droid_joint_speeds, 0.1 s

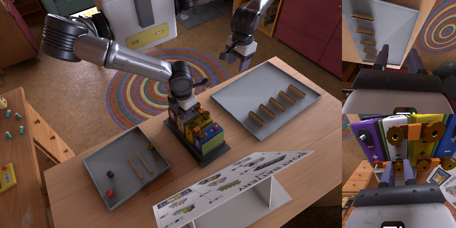R joints 123 16 -130 101 -60 59 145, 503 -67 149, 0 0 -100, 98 19 0, 23. L joints 111 48 -103 116 -76 87 -19, 457 206 208, 0 0 -100, -100 -9 0, 47. Torso joints 480. Base. Camera 954 -295 799, -57 23 -79, 48 87 -10

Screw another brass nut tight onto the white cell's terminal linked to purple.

[0.00, 0.00, 0.01, 0.00, 0.01, 0.00, 0.01, 0.58, 0.00, 0.00, 0.00, 0.00, 0.00, 0.00, 0.00, 0.50, 0.000, 0.000, 0.000, 0.00]
